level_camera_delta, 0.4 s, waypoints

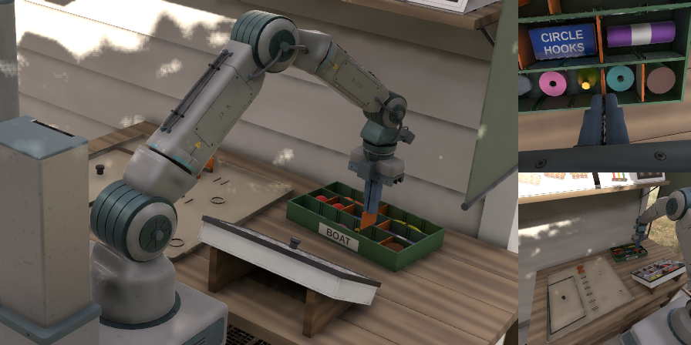R 294 791 1619, 0 100 0, 72 0 -70, 2. Base. Camera 895, 3 41 91, 100 -7 0

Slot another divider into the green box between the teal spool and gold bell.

R499524499500500500498 B500500500
